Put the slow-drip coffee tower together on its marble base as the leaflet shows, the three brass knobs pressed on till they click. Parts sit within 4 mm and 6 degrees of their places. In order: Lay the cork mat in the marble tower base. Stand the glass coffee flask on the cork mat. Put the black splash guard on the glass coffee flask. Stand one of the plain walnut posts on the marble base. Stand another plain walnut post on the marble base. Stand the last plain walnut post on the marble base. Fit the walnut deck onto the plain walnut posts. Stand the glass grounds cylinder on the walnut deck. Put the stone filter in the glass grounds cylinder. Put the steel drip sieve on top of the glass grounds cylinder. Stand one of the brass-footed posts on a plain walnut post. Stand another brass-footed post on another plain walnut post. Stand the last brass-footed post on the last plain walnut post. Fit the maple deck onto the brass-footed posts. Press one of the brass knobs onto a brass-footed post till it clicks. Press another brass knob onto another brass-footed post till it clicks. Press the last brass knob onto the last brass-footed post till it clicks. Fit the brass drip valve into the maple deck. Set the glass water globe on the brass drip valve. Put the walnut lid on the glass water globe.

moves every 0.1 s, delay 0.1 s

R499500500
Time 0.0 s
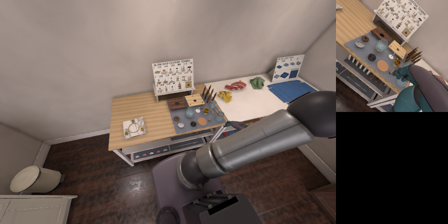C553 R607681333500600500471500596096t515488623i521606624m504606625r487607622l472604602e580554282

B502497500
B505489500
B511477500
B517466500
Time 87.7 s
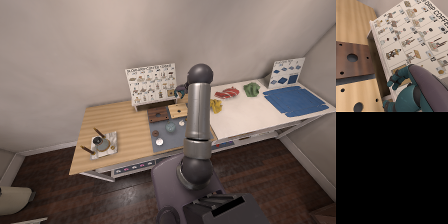C553 R535681426500600500418500557030t515525625i524569626m506569625r490540566l479539559e535577345

R558504535500508500500
R555505534500508500500
R548505529501507500500
R538505523501505500500
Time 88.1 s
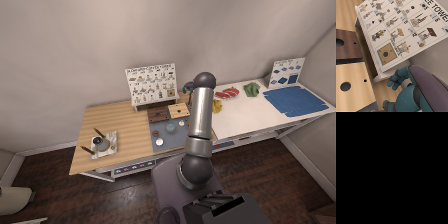C553 R551683436500600500423500564030t515525625i524569626m506569625r490540566l479539559e543590349

R525506514501503500500
R513507507
hold
R501502500
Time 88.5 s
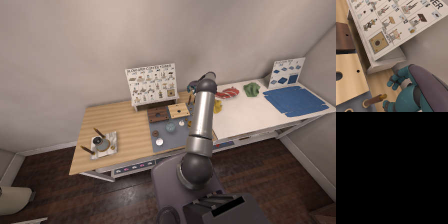C553 R558685439500600500425500566030t515525625i524569626m506569625r490540566l479539559e547598351

hold
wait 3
R499499498
R498499498
hold
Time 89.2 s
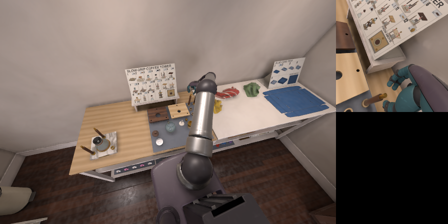C553 R558686439500600500425500566030t515525625i524569626m506569625r490540566l479539559e547598351

hold
hold
R499504499t500503500i500497500m500497500
R499511499t500505499i500498500m500498500l500500499
R500523499t500502500i500498500m500498500l500500501
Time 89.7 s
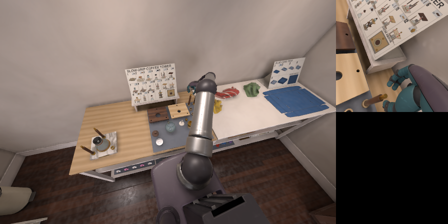C553 R557686439500600500425500566027t515526625i524568626m506568625r490540566l479539559e547598351

R500532499500501500500m500499500l500500501
R500538499t500499500e507527504
R500538499
R500532499
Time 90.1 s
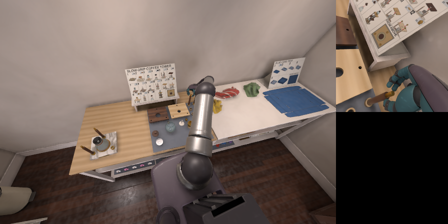C553 R558697440500600500425500566024t515527625i524567626m506567625r490540566l479539560e548606352

R500524498
R499513498r500500501
hold
hold
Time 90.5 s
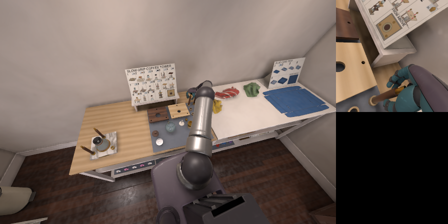C553 R557705439500600500425500566024t515527624i524567626m506567625r490540566l479539560e549611353

Rt500505500i500494500m500495500
R500499499
Rt500505500i500494500m500495500
Rt500505500i500494500m500495500l500500499
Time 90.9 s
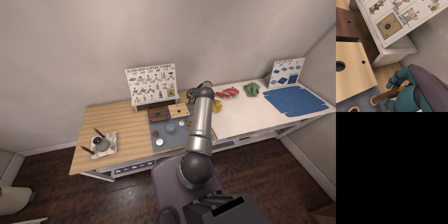C553 R557705439500600500425500566015t515531624i524561626m506562625r491540566l479539560e549611353

Rt500505500i500494500m500495500
Rt500499500i500494500m500500499
Rt500504499i499498499m500498499r500500499
Rt501505498r500500498l500500499
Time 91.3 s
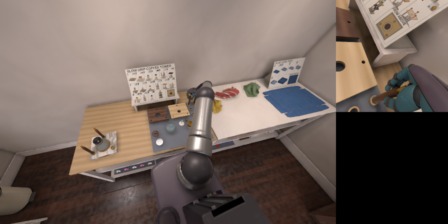C553 R558705439500600500425500566012t515531625i524556626m506560625r491540566l479539559e549611353

Ri499500499r500500497l500500498
hold
hold
R499493499
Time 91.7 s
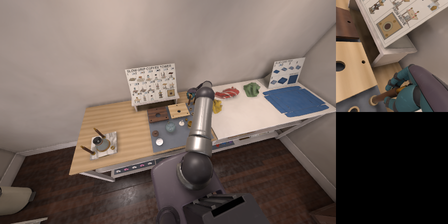C553 R558705439500600500425500566012t515533624i524558626m507560626r491540563l478539557e549611353

R500485499
R500473499t500504499i500498499r499501499l500501499
R500466498
R498467498
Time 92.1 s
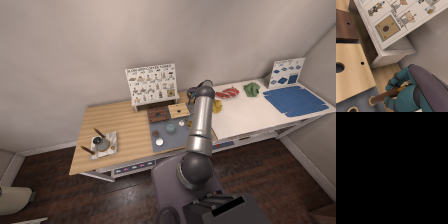C553 R558699439500600500425500566011t515533624i524558625m507560626r490541563l478540557e548606352

R496474496500499500500
R488484491500498500500
R479490484500496500500
R466492475500494500500e485466493
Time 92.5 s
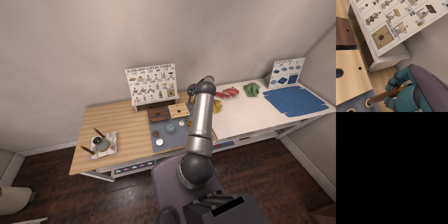C553 R554692437500600500424500565011t515533624i524558625m507560626r490541562l478540557e545598351

R455493467500492500500e482461491
R447494462500491500500
R444495460500490500500
R442497459500490500500
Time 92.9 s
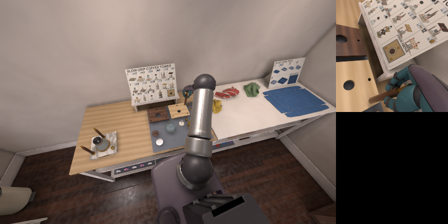C553 R541690428500600501419500559011t515533624i524558625m507560626r490541562l478540557e539585348

R443497458500490500500e479470487
R442497457500490500500e481473487
R442497458500489500500
R442498458499489500500
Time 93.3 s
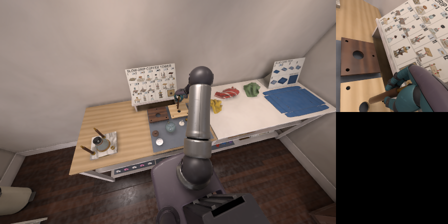C553 R519689414500600501412500547011t515533624i524558625m507560626r490541562l478540557e532574344

R442498458499490501500
R443499458500490501500
R443499458500490500500e483484489
R443499458500490500500e483486489
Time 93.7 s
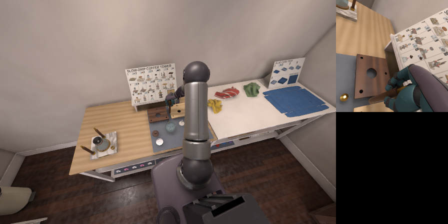C553 R499689401500600501407499537011t515533624i524558625m507560626r490541562l478540557e525568340

R443499458500490500500
R443499458500490500500
R443499459500490500500
R443499459500490501500
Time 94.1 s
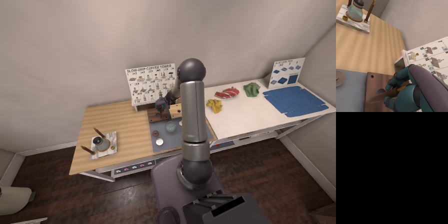C553 R481689390500600501404500527011t515533624i524558625m507560626r490541562l478540557e518564336

R443499459500490501500t499504500m500497499e480496493
R443500458500490501500e480497494
R443500458500489500500e478499494
R443500458500489500500e474500493
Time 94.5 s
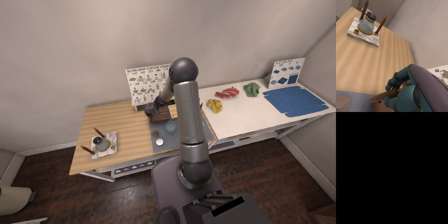C553 R462689377499600501401499515012t514532625i524558625m507560626r490541562l478540557e511563334

R443500458500490500500
R444500458500490501500
R444500459501490501500
R444500459501490501500
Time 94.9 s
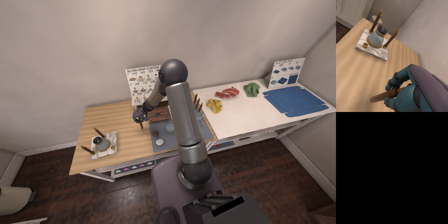C553 R442690364499600501400499503011t514532625i524558625m507560626r490541562l478540557e501563332

R444500459501490500500e466507489
R444501458500490500500
R443501459500490501500
R444501458500490501500t501504498
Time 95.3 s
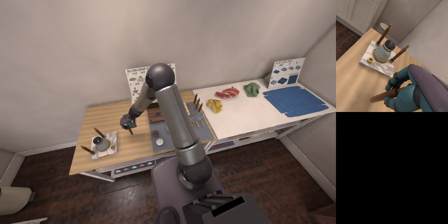C553 R420690349499600501401499490011t514532625i524558625m507560626r490541562l478540557e489566328

R444502459500490501500
R445502459500490500500e460513478
R447503461500491500500
R455504466501492501500
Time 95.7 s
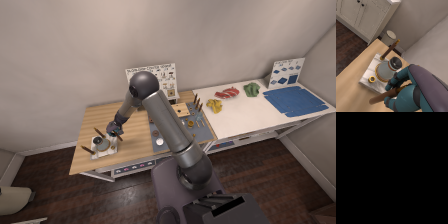C553 R403691338499600501402499480011t515532624i524558625m507560626r490541562l478540557e475570321

R464504473501494501500
R477506482501496501500
R488506490
R496505495500499500500
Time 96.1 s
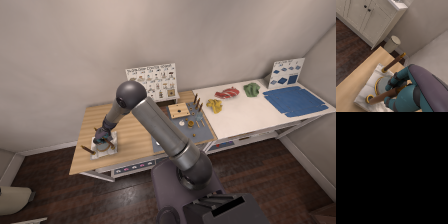C553 R391693330498600502404499473011t515532624i524558625m507560626r490541562l478540557e468574317

hold
hold
hold
hold
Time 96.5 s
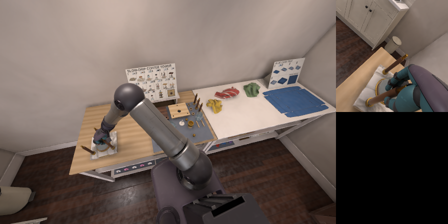C553 R390694329499600502404499472011t515532624i524558625m507560626r490541562l478540557e468574317

hold
R502499500
R503499500
hold
R502498500
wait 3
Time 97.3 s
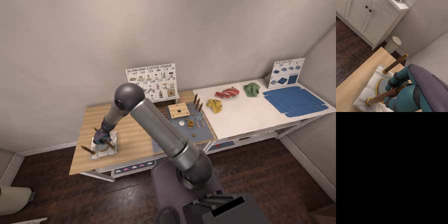C553 R390694330499600502404499472011t515532624i524558625m507560626r490541562l478540557e468574317

R499502500
R498504500
R498507499
R500508499
R501509499
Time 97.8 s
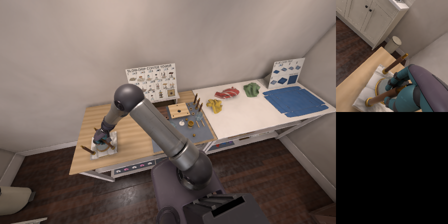C553 R389696330499600501404499472011t515532624i524558625m507560626r490541562l478540557e467576318

R502510500
R503512499500500502500
R505513499500500504500
R505509499
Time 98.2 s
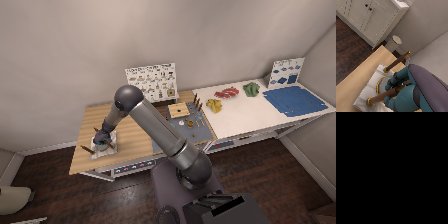C553 R390701330497600502404498472011t515532624i524558625m507560626r490541562l478540557e468579321

hold
hold
hold
hold
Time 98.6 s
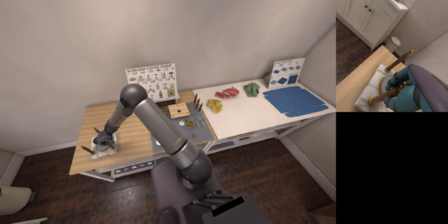C553 R390702329495600502404496472011t515532624i524557625m507560626r490541562l478540557e469580324

hold
Rt500502500i500499500m500498499
Rt500500501i500500501m500499500
Rt500498500i500502500m500502500
Rt500496499i500505499m500505500
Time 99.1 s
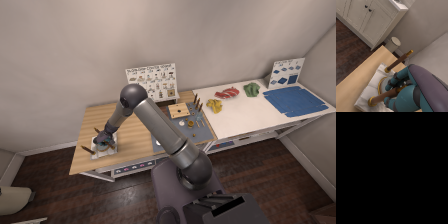C553 R390702329495600502404496472013t515531625i524558626m507560626r490541562l478540557e469580324

Rt500494499i500508499m500508499r500500501l500500501
Rt500497500m500505500r500500502
Rl500500502
Rr500500502
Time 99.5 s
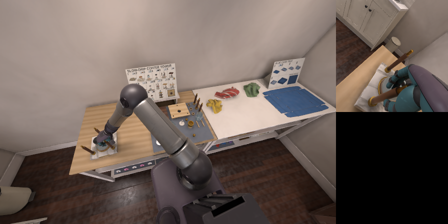C553 R390702329495600502404496472025t515527624i524566625m507567626r490541564l478540558e469580324

Rm500499500
Rl501499501
Rr500500501
hold
R501496500
R501490500e502494498
R501477499e504484492
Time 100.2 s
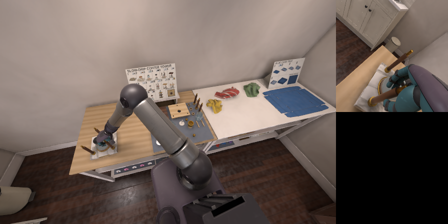C553 R390701330495600502404496472024t515527624i524566625m507566626r490541566l479539559e469580324

R502463499
R502453499
R502450499
R502456499
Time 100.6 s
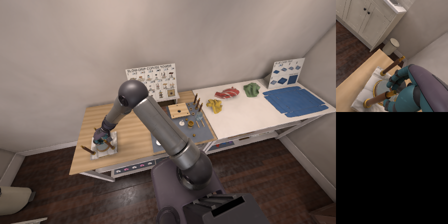C553 R390686330495600502404496473024t515527624i524566625m507566626r490541566l479539559e471570317

R503467501
R508480506t500488500i499512501m500512500
R515491515t500476500i499524501m500524500
R526500526500501499500t500474500i500526500m499523500e514498514
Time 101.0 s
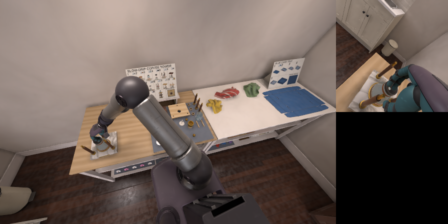C553 R392679331495600502404496472048t515516625i524579626m507579626r490541566l479539559e474564314

R535506536m499517499
R543511543i500507499
R547514547500501499500
R548516549500502499500
